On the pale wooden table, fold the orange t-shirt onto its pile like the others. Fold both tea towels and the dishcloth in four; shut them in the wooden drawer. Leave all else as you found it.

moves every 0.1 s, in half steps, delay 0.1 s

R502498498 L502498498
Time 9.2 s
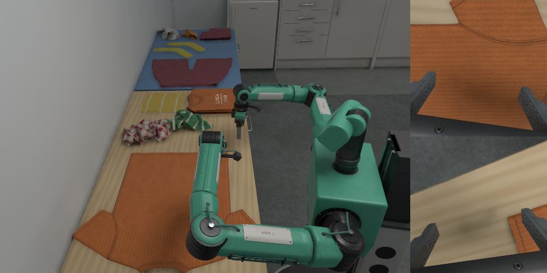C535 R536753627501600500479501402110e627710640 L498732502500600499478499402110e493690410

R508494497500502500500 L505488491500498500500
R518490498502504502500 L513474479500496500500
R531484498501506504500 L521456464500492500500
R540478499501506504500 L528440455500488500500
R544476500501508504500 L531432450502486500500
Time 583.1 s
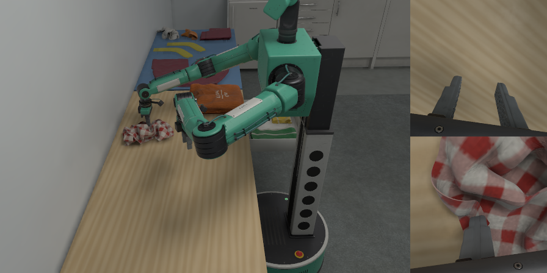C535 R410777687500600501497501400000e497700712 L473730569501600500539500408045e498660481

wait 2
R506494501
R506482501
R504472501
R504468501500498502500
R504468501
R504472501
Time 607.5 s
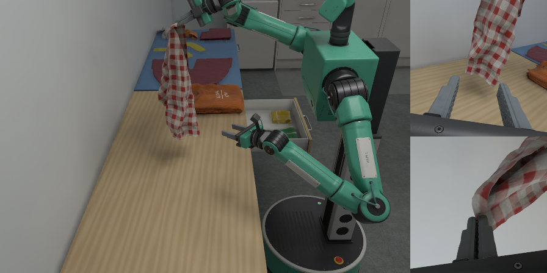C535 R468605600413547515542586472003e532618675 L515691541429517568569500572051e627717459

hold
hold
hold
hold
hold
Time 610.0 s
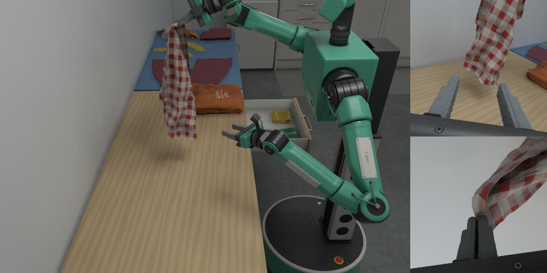C535 R468605600413547515542586472003e532618675 L515691541429517568569500572051e627717459

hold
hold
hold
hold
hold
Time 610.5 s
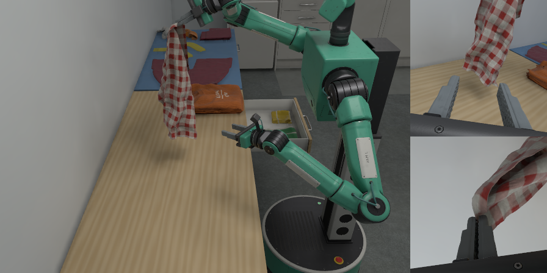C535 R468605600413547515542586472003e532618675 L515691541429517568569500572051e627717459

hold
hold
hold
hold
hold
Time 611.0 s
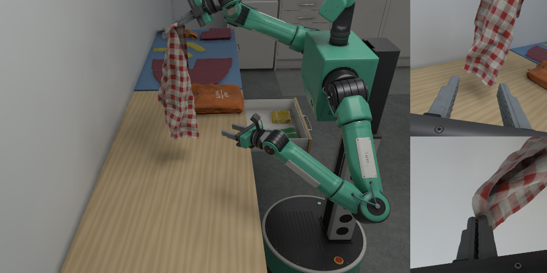C535 R468605600413547515542586472003e532618675 L515691541429517568569500572051e627717459

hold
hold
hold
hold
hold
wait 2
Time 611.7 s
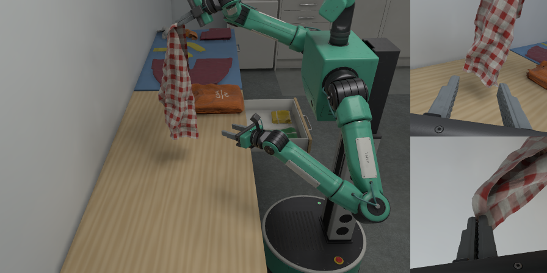C535 R468605600413547515542586472003e532618675 L515691541429517568569500572051e627717459

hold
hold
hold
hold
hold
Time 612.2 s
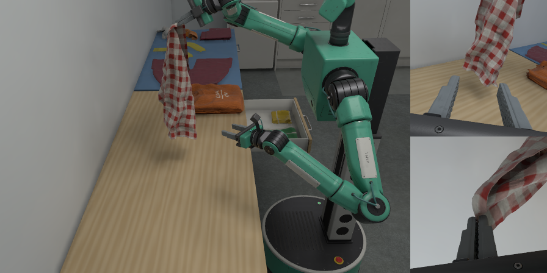C535 R468605600413547515542586472003e532618675 L515691541429517568569500572051e627717459

R503498504494504501500 L504496502
R503498504486508502500 L504494502
R503498504479510503500 L503494504502500502500
R503498504475512503500 L501494504
R503498506471514502500 L501494504504500502500
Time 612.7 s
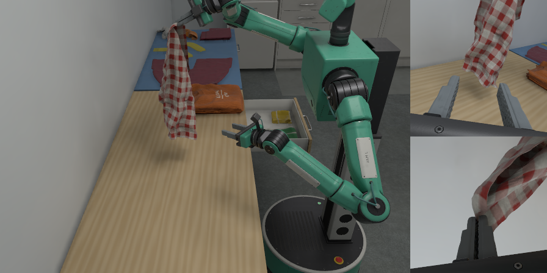C535 R468605600413547514539584462003e532619675 L515690541429516568569500572051e627717459

R503498506471516502500 L504492502
R503498506471516504500 L504492502502500502500
R503498504471514504500 L504492502501500504500
R503498504471514502500 L501494504
R503498506471514502500e496510498 L501494504502502502500
